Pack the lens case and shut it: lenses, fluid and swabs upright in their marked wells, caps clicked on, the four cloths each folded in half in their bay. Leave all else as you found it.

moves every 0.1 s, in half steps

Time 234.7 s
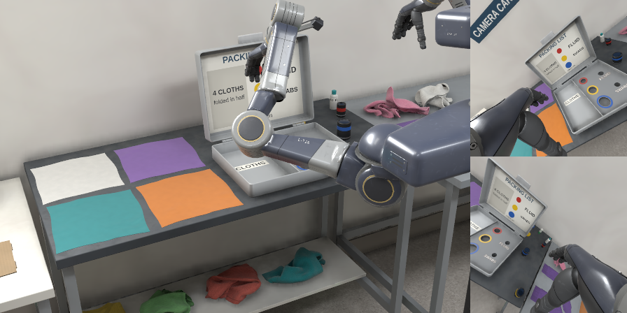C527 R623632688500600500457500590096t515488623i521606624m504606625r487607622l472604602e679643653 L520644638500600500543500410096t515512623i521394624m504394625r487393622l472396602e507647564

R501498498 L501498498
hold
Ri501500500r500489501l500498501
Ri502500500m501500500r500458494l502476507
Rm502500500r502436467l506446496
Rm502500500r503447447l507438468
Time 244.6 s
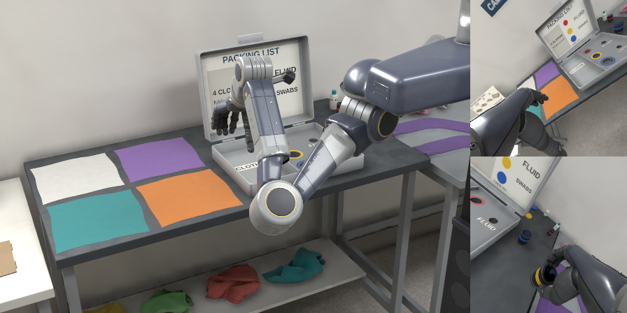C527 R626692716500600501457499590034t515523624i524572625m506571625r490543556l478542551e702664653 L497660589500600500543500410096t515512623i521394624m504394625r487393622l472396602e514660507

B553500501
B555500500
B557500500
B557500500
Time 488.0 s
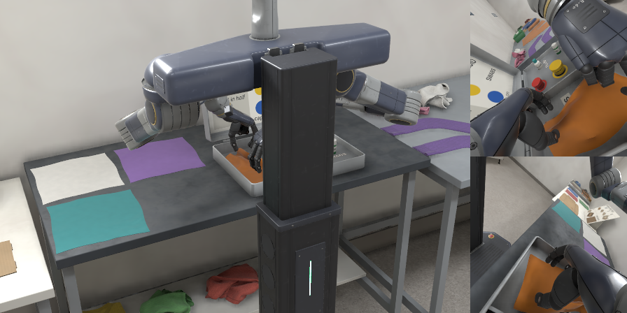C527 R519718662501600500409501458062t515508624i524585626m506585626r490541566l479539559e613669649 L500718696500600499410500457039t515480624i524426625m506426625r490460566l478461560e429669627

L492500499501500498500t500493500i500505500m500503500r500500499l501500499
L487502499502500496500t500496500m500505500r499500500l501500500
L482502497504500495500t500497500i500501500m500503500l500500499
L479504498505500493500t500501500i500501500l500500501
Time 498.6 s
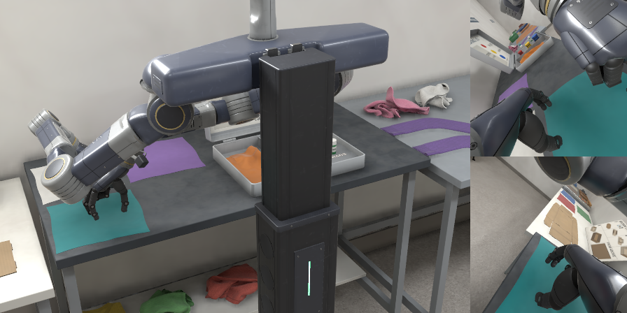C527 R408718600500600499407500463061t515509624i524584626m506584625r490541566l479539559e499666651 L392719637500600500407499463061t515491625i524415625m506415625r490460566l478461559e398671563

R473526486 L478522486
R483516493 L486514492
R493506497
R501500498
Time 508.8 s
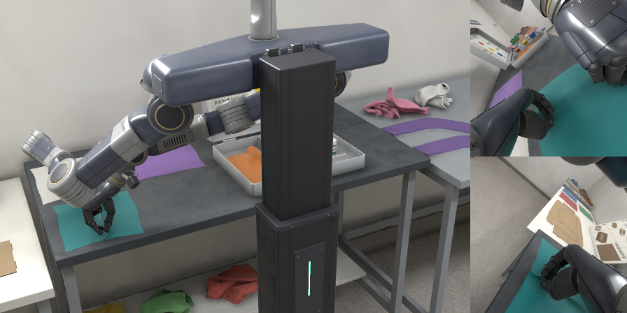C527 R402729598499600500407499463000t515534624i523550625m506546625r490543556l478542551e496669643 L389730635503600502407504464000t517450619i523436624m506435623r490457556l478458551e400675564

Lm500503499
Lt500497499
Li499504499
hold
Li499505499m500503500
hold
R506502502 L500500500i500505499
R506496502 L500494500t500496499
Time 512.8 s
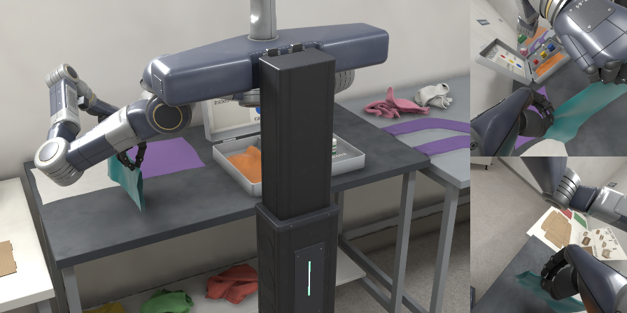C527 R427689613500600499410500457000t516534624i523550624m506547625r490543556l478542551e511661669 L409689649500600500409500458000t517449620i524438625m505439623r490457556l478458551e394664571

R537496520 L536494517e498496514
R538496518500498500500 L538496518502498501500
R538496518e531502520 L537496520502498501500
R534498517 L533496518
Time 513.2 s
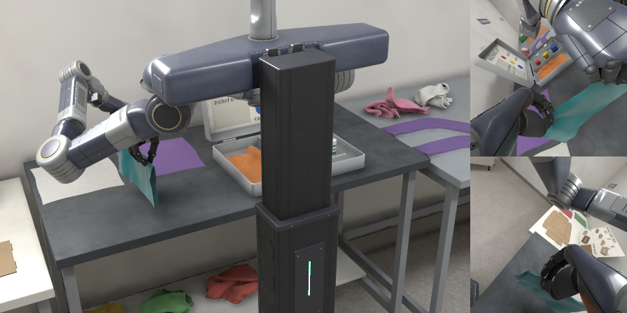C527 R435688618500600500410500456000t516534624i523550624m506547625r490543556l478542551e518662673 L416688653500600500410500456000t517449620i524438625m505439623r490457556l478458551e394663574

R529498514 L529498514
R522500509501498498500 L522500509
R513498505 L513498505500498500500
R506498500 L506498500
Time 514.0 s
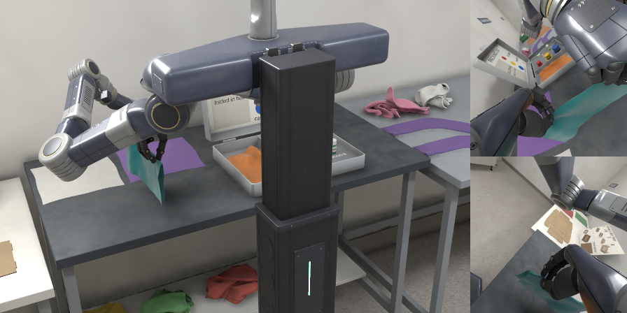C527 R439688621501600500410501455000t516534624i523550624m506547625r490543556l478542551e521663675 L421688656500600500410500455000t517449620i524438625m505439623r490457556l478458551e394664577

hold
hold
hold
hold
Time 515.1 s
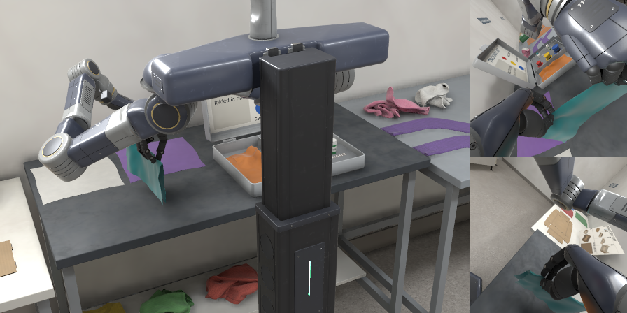C527 R439688621501600500410501455000t516534624i523550624m506547625r490543556l478542551e521663675 L421688656500600500410500455000t517449620i524438625m505439623r490457556l478458551e394664577

R513498505 L513498505
R524498510 L523498512
R536498517499500502500 L536496517
R544496523 L545496521
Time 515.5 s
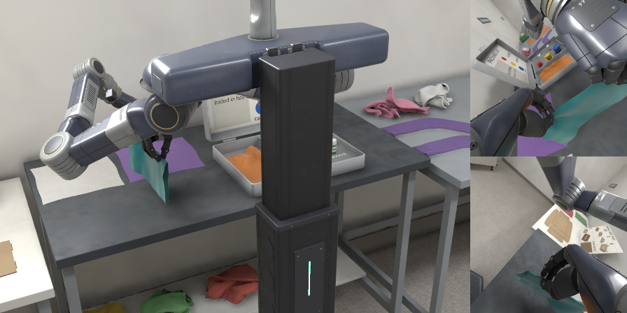C527 R443688623500600500410500455000t516534624i523550624m506547625r490543556l478542551e526665677 L425688658500600500411500455000t517449620i524438625m505439623r490457556l478458551e394664579

R548496525 L550496526e502494531
R551496524 L552498526e501492533
R553498524e552506516 L552498526
R552498526 L552496526
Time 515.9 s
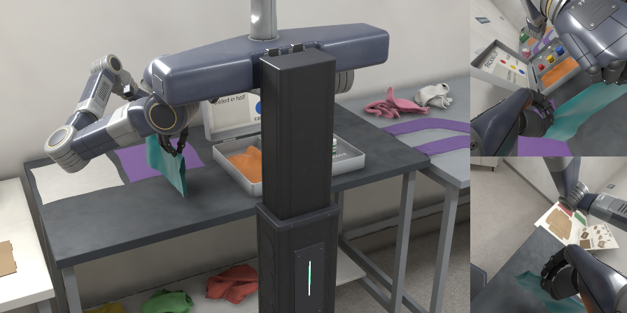C527 R454687629500600500410500455000t516534624i523550624m506547625r490543556l478542551e537667680 L436687665500600500410500455000t517449620i524438625m505439623r490457556l478458551e395663586

R554496527 L552496526
R554498527 L554498527
R552498526 L554498525
R553498524 L553498524
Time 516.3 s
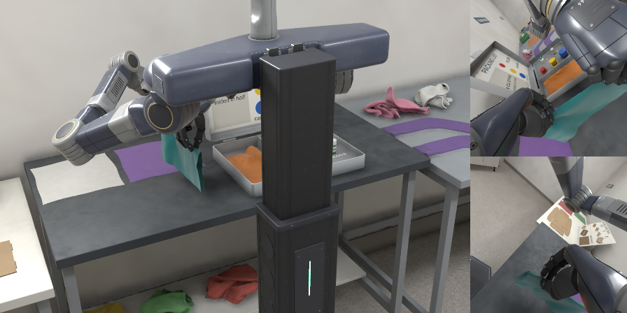C527 R465687635500600499410500455000t516534624i523550624m506547625r490543556l478542551e549670681 L447687671500600500410500455000t517449620i524438625m505439623r490457556l478458551e398662595

R553498524 L553498524e513490540
R553498524 L552498526e513488540
R553500524502500501500 L553498524e517490542
R551500524 L553498524e520492541
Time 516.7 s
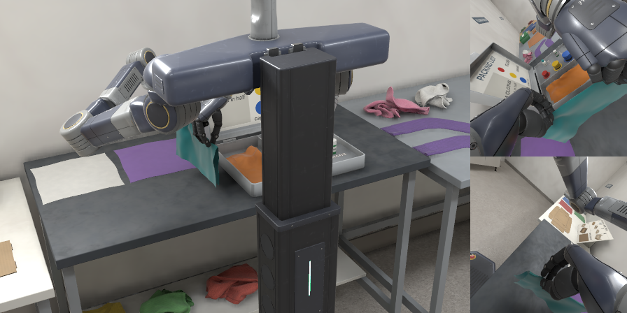C527 R477687641499600500410499455000t516534624i523550624m506547625r490543556l478542551e562673679 L459687677500600500410499455000t517449620i524438625m505439623r490457556l478458551e401660604

R551500524 L553500524e520492539
R553498524 L553500524
R553498524e556504480 L552498522
R551500524e554504480 L552498522
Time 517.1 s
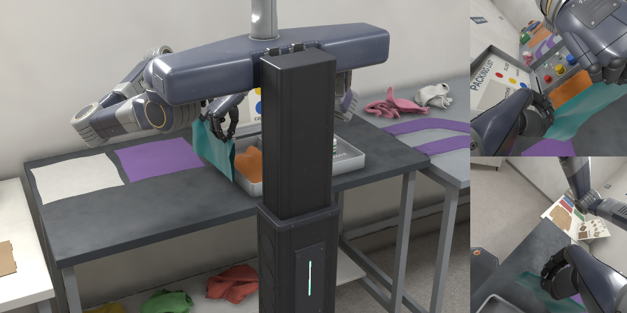C527 R488687647499600500410499456000t516534624i523550624m506547625r490543556l478542551e575675674 L470687683500600500410500455000t517449620i524438625m505439623r490457556l478458551e406658613

R552500522e552508474 L553498523
R552500522e549508471 L553498523
R553500523e548506468 L553500523
R553500523 L552500522
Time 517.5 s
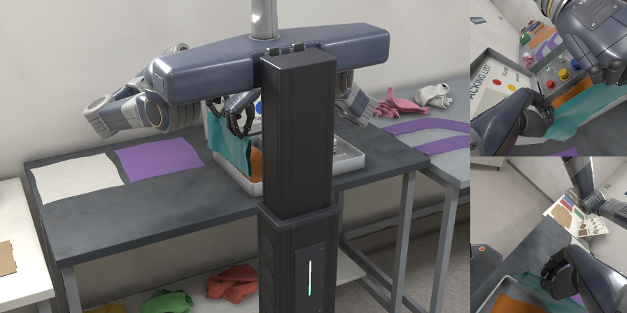C527 R500687653499600500410499455000t516534624i523550624m506547625r490543556l478542551e587677668 L482687688500600500410499455000t517449620i524438625m505439623r490457556l478458551e412657621

R552500522 L552500522
R552500522 L553500523
R553502523 L553500523
R551502524 L552502522e539488532
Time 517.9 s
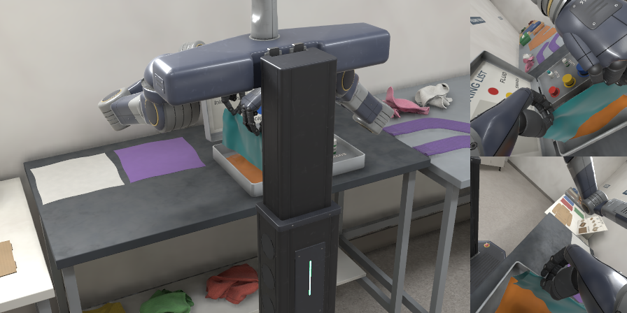C527 R512687658499600500410499455000t516534624i523550624m506547625r490543556l478542551e596679659 L494687694500600500410499455000t517449620i524438625m505439623r490457556l478458551e421655629

R550502521 L552502522e540488530
R550504521 L552502522e542490529
R550504521e528496469 L550504521e543492527
R548504520e536484472 L546504519e543492522
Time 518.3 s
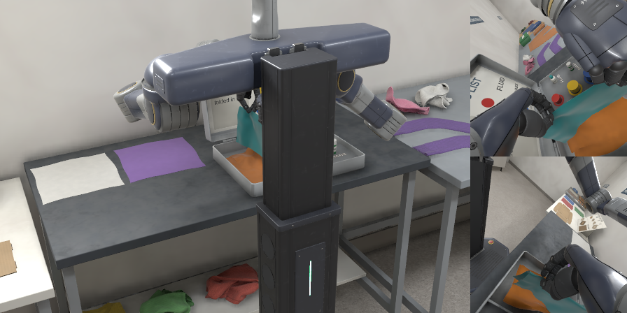C527 R523688664499600500410499456000t516534624i523550624m506547625r490543556l478542551e603679651 L506688700499600500410499455000t517449620i524438625m505439623r490457556l478458551e430652635

R541510517e536478476 L539510515e538496518
R531516513e525488478 L532514511
R523514508e512500481 L523514508
R514510504 L514510504
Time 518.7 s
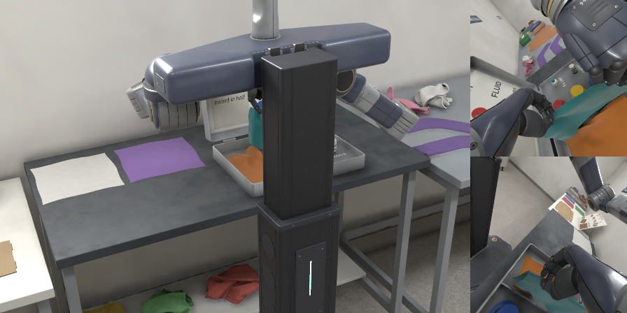C527 R531691667499600500410499455000t516534624i523550624m506547625r490543556l478542551e608677645 L513691703499600500410499455000t517449620i524438625m505439623r490457556l478458551e437652638

L504504500
R501500498 L501500498
hold
hold
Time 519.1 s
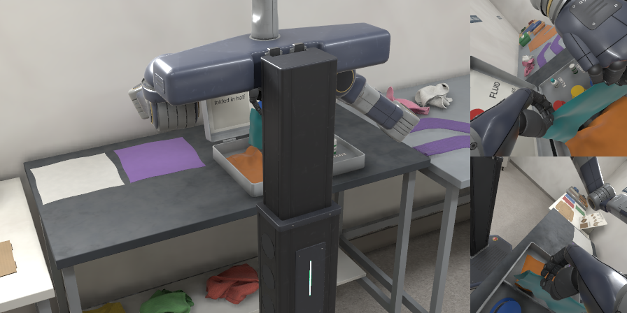C527 R532692668499600500410499455000t516534624i523550624m506547625r490543556l478542551e609677644 L514692704500600500410500455000t517449620i524438625m505439623r490457556l478458551e438652639

hold
hold
R497498497 L497498497
R495498496 L496498494
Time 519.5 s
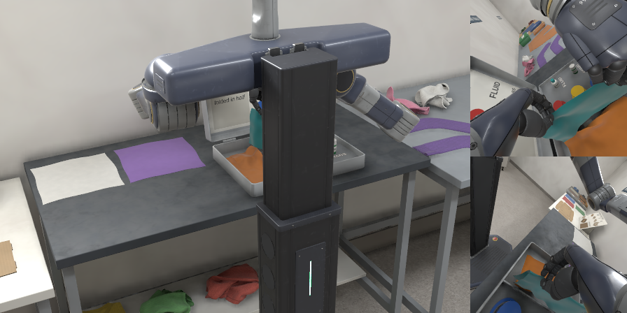C527 R532692668499600500410499455000t516534624i523550624m506547625r490543556l478542551e609677644 L514692704500600500410500455000t517449620i524438625m505439623r490457556l478458551e437652639

hold
hold
hold
hold
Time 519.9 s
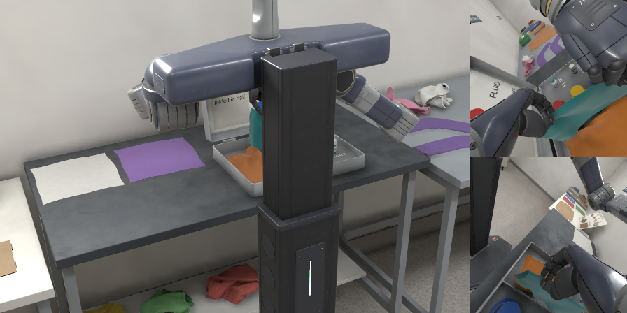C527 R532692668499600500410499455000t516534624i523550624m506547625r490543556l478542551e608677645 L514692703500600500410500455000t517449620i524438625m505439623r490457556l478458551e437652638

R497504497 L499504497500502500500
R496510494 L496508498
R496514494 L495514496501500498500
R493516495501502498500 L493516495
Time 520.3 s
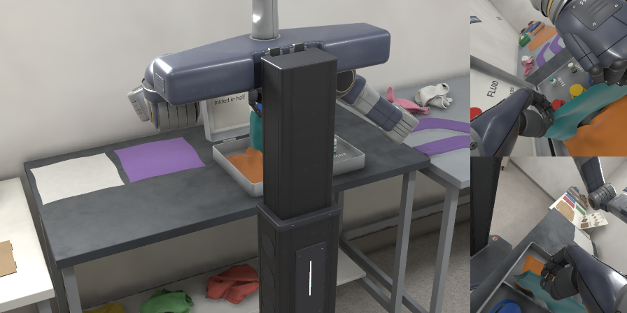C527 R531694667500600500410500456000t516534624i523550624m506547625r490543556l478542551e608679643 L513694703500600500410500456000t517449620i524438625m505439623r490457556l478458551e437654638

R488516493502502496500 L490516493502500496500
R485514489502500496500 L484514491
R481514488502500496500 L479514487502500496500
R478514486502500494500 L478514486502500494500
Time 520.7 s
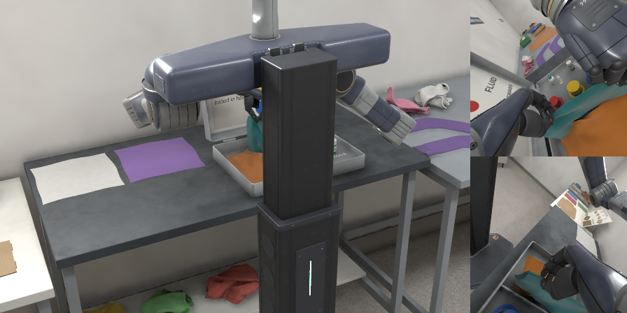C527 R528698666503600501410503456000t516534624i523550624m506547625r490543556l478542551e606680644 L510698702503600501410503456000t517449620i524438625m505439623r490457556l478458551e434658635

R478512486 L477512488
R479512487503500497500 L477512488502500496500
R479512489504500495500 L479512487502500494500
R479512489502500494500 L479512487502500494500
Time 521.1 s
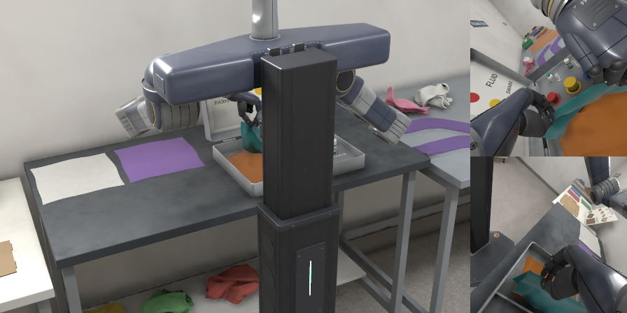C527 R523701663506600503410507456000t516534624i523550624m506547625r490543556l478542551e604681646 L505701699507600503410507456000t517449620i524438625m505439623r490457556l478458551e429662631

R479512487502500494500 L479512489502500494500e479512483
R479512487504500495500 L479514489502500494500
R479512487503500497500e491498516 L479512487
R479512487502500496500e490496518 L481512488502500496500
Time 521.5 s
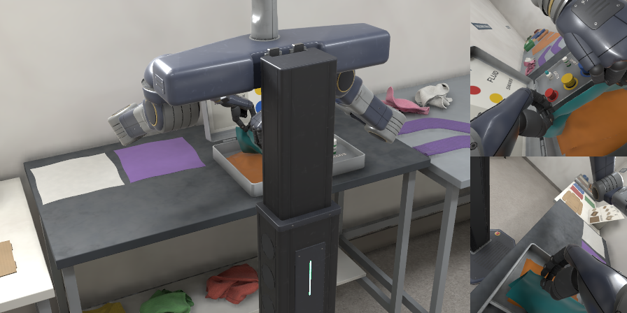C527 R519704661510599505411511456000t516534624i523550624m506547625r490543556l478542551e602681650 L501704697510599504411511456000t517449620i524438625m505439623r490457556l478458551e425666627

R481514490502500494500e486500518 L481514488504500495500
R481514490502500494500 L479514487502500494500
R481514488502500494500 L479514489502500494500
R481514488504500495500 L481512490502500494500
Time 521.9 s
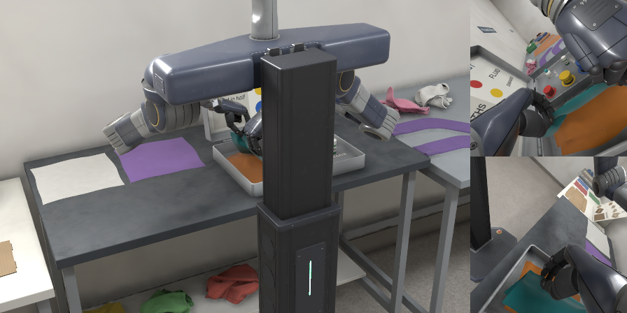C527 R515708659514599507411516456000t516534624i523550624m506547625r490543556l478542551e598681653 L497707695514599507411516457000t517449620i524438625m505439623r490457556l478458551e422670621

R481514490503500497500 L481512488502500494500
R481514488502500496500 L481514488504500495500
R481514488502500494500 L482516490504500495500
R481516490504500495500 L482516490502500494500
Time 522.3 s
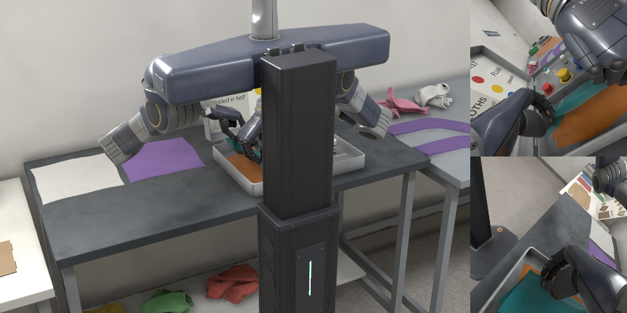C527 R511711657518598509412520457000t516534624i523550624m506547625r490543556l478542551e594682656 L493711694518598509412520457000t517449620i524438625m505439623r490457556l478458551e420675616

R482518490504500495500 L481516490502500494500
R485516489502500494500 L483516489502500494500
R485514489502500494500 L485514489502500494500
R488512493 L488512493
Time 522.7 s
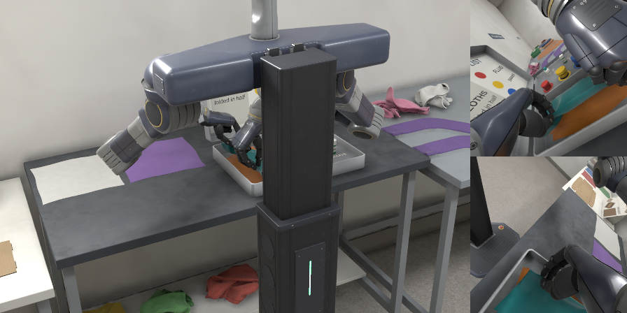C527 R507715656522597511413524457000t516534624i523550624m506547625r490543556l478542551e590683659 L490714692522597511413525457000t517449620i524438625m505439623r490457556l478458551e419679610

R492508494503500497500 L492510494501500498500
R495506496 L495506496501500498500
L497502497
R499500497
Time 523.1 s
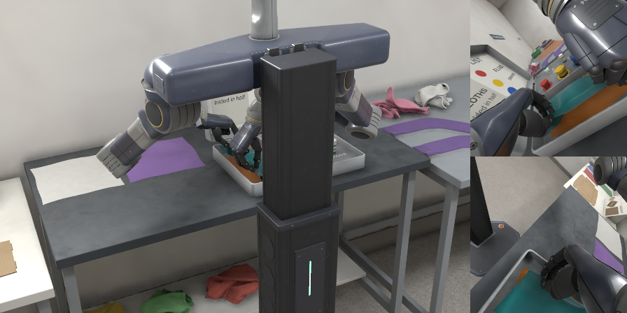C527 R506716655523597512413526457000t516534624i523550624m506547625r490543556l478542551e588684660 L489716692523597511413526457000t517449620i524438625m505439623r490457556l478458551e419680609

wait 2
L499500497
R499502497498500499500 L499502497
R497504497 L497504497
R497504497 L495504496
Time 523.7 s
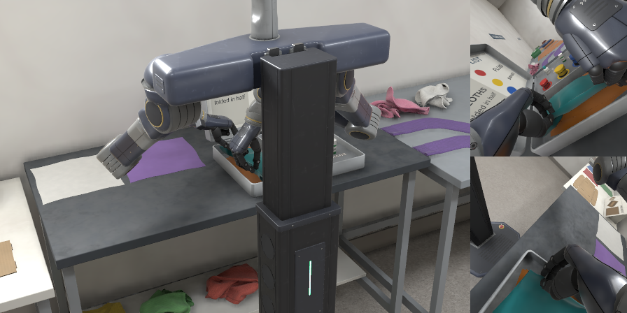C527 R506717655523597511413525457000t516534624i523550624m506547625r490543556l478542551e588684660 L488717691523597511413526457000t517449620i524438625m505439623r490457556l478458551e419681608

R497504497 L495504496
R497504497501500498500 L497504497
L497502497502500501500
R499502497
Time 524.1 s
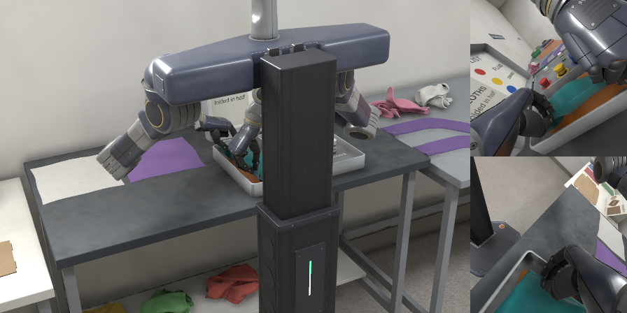C527 R505717655524596511414526457000t516534624i523550624m506547625r490543556l478542551e587684660 L487717691523597512413526458000t517449620i524438625m505439623r490457556l478458551e419681607

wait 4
L501500498
hold
hold
hold
Rt501516495i499496499m499493496r500500501 Lt499496499i499505499m500501500l500500501
Rt500506497i500504500m500504498r500499504l501498502 Lt499508502i499500500m501497501r500501504l501501503
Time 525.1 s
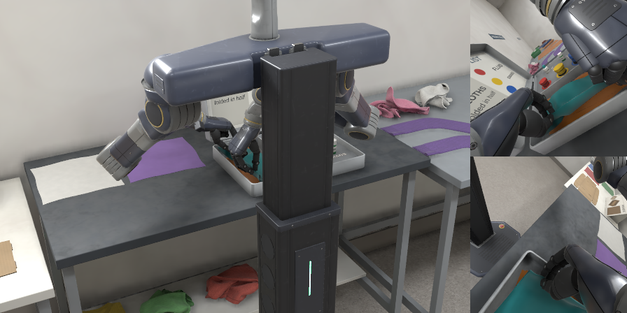C527 R505718655524596511414526457000t516535624i523550624m506547625r490543556l478542551e587684660 L488718691523597512413526458000t517449620i524438625m505439623r490457556l478458551e419681607

Rt500496500i501514501m501516500r500498508l501498506 Lt498521504i500495501m501493502r500503506l501502507
Rt500491501i501516501m501520501r500499506l500498505 Lt498526504i500493501m501492502r500502505l500502505
Rt499489502i500514501m501517501 Ll500501503
Ri500507500r500500502l500500502 Li500497500r500500502l500500502
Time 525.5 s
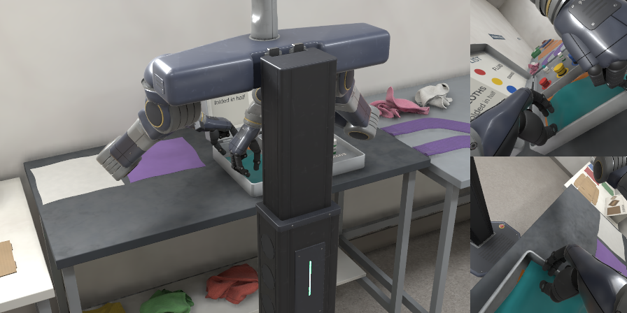C527 R505717655524596511413526457020t515529624i524565625m506561624r490541563l478539556e587684660 L488717691523597512413526458023t515470624i524432626m506432625r490460562l478461557e419681607

Rt500498500i500502500m500509501r500500502 Lt500507501r500500502
Rm500508502r500500502 Lt500507501r500500502
Rm500508502r500500502l500500502 Lt500507501r500500502l501500501
Rm501509502 Lt500508501r500500502
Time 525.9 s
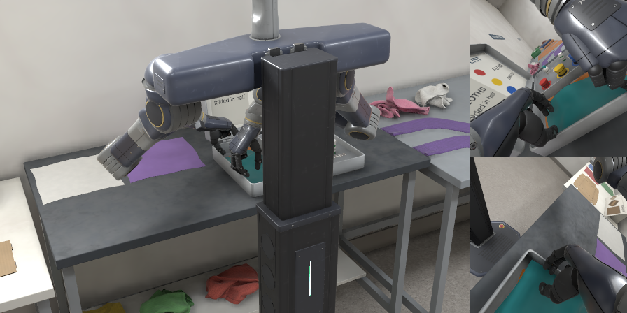C527 R505717655524597511413526457024t515527624i524567625m506564624r490541565l479539558e587684660 L488717691523597512413526458026t515472624i524431625m507431625r490460564l478460558e419681608

Rm501509503r500499501
Rm501509503 Lt501509501l500500501
Rm501509503
Lt501509501
R498502495m501509503 L497502497t501509501
Lt501509501
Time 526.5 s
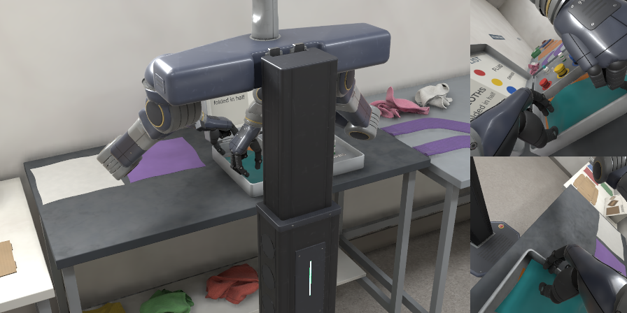C527 R505717655523597511413526458025t515527624i524567625m506566625r490540566l478539559e587684660 L488717691523597512413526458028t515474624i524431625m507431625r490460566l479461560e419681608

R498498495t500499500i500501500m500510503 L495498496t501510501i500499500m500499500
R496492494500500500500m500511503 L493492495t501510501
R494486493499500502500t500497500i500503500m500512502 L492484494499500502500t501512501i500497500m500497500
R491478492498500504500t500497500 L488476493498500504500t500512501i500498500e486482507
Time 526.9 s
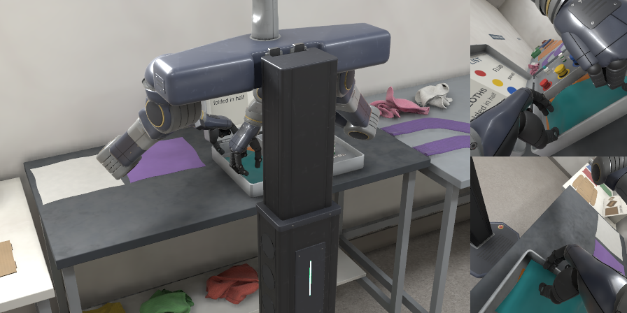C527 R505715655523597511413525458031t515526624i524569625m506574627r490540566l478539559e587684661 L487716691522597511413525458033t516478624i524430625m507430626r490460566l479461560e418681608

R489472491498500506500t500495500i500504500m500508500 L487472490497502503500t499512500i500497500m500497500
R488470493498502506500t500497500m500498499 L485468489496502505500t499501500
R488470493498502506500t500496500i500504500m500496498 L485468489497500507500t499496500i500497500m500497500
R486472492497500507500m500495498 L485470489497500507500t500494500
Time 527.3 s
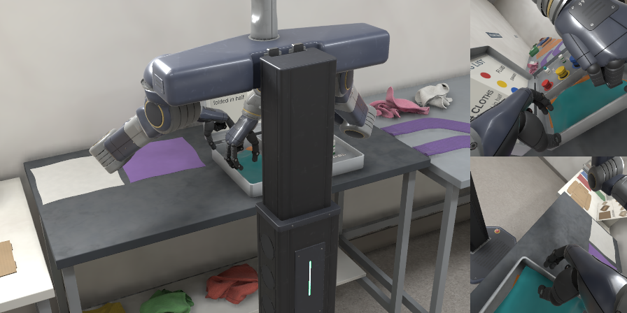C527 R502709653519598509412521458039t515521624i524573625m507577626r490540566l478539559e585684663 L484709689518598509412520457044t515486625i524427625m507427626r490460566l479461560e415676609

R483472489495500507500t500496500i500504500m500499499 L481474488497500507500t500498500i500497500m500497500
R479474487497500507500 L479474487497500507500
R478478486497500507500t500496500i500503500m500502500 L478476486497500507500i500497500m500497500
R479482489497500507500 L479480487497500507500t500501500
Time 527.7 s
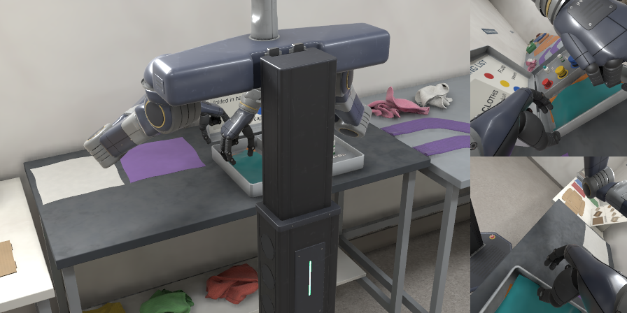C527 R497704651513599506411514457044t515517624i524577625m507576625r490540566l478539559e581684665 L479704687513599506411514457045t515483625i524424626m507424626r490460566l479461560e412672609

R482486490498500506500m500502500 L485486489496500505500t500502500i500498500
R488490493498500504500i500501500 L489490491
R493494495 L492492492499502502500
R497498497
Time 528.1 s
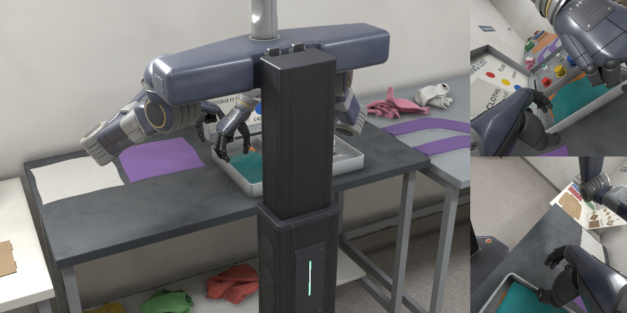C527 R494701650510599504410511457048t515516624i524578625m507578625r490540566l478539559e579683666 L476701685510599504410511457048t515485625i524422626m507422626r490460566l479461560e410671609

hold
hold
hold
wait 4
L492502494i500499500m500499500e493494497
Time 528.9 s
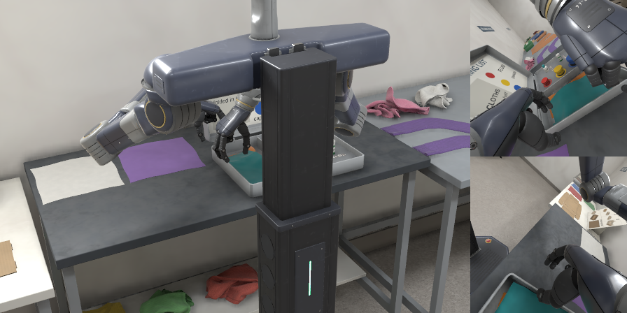C527 R494701650510599504410511457048t515516624i524578625m507578625r490540566l478539559e578683666 L476701685510599504410511458048t515485625i524422626m507422626r490460566l479461560e410671609

L482504490499500502500t500501500i500498500m500498500e489494489
R502500496 L471506488498500504500
L463508484498498504500t500502500i500498500m500498500
R501500498 L459510485498500506500
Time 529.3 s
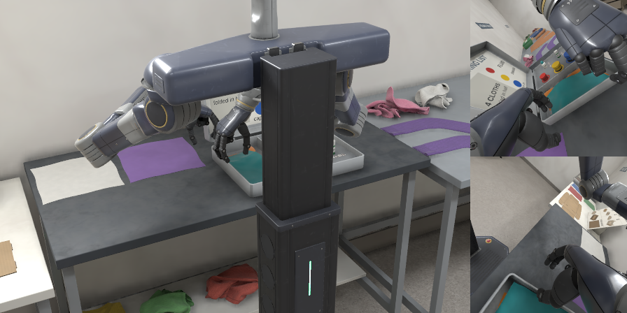C527 R494702649510599504410511457048t515516624i524578625m507578625r490540566l478539559e579683665 L469703682508600503410508457051t515486625i524420625m507420626r490460566l479461560e407670605

L458512487498500506500t500503500i500498500m500498500
L459516489498500506500
L460518492498500506500i500498500m500498500
L461518494
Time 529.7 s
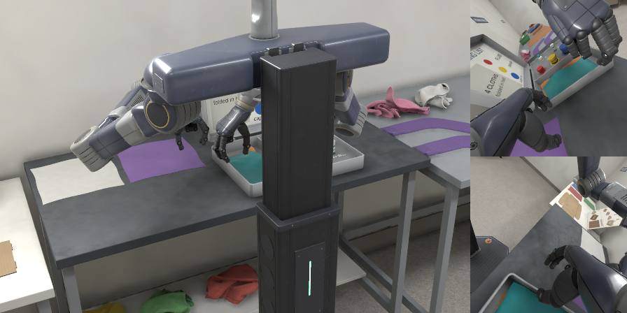C527 R494702650510599504410511457048t515516624i524578625m507578625r490540566l478539559e579683666 L459707680504600502410504457056t515488625i524418625m507418626r490460566l479461560e406671601

L460518496498500504500t500501500
L458520502e492494494
L457522510t500501500i500499500m500499500
L458524513499500502500
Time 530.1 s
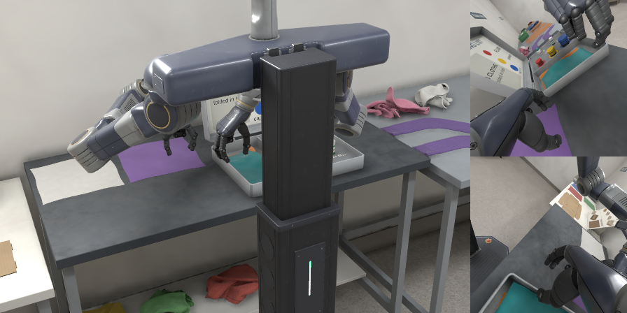C527 R494702650510599505410511457048t515516624i524578625m507578625r490540566l478539559e579684666 L449712682502600501410503457057t515489625i524417625m507417626r490460566l479461560e404671599

L461524514498500504500t500501500i500499500m500498500
L465528516i500499500
L470530514501500503500
L476534510
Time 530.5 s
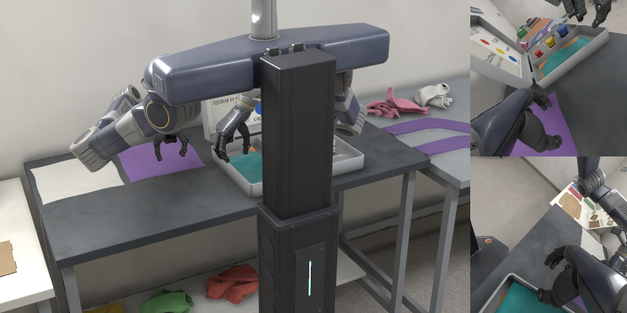C527 R494702650510599505410511457048t515516624i524578625m507578625r490540566l478539559e579684666 L442719685500600500410501457059t515490625i524416625m507416626r490460566l479461560e405671601

L482536506499500502500
L490534504
L495530502
L497524501
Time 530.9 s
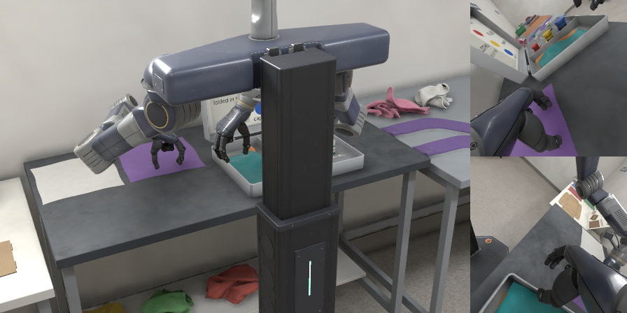C527 R494702650510599505410511457048t515516624i524578625m507578625r490540566l478539559e579684666 L439726686500600500410500457059t515490625i524416625m507416626r490460566l479461560e407673602

L498516499
L501508498
hold
hold
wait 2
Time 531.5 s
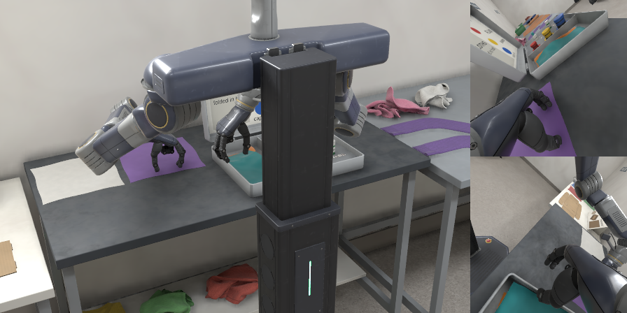C527 R494702650510599505410511457048t515516624i524578625m507578625r490540566l478539559e579684666 L439728686500600500410500457059t515490625i524416625m507416626r490460566l479461560e408674602

L501502498
L501504498
L501504498
L501504498
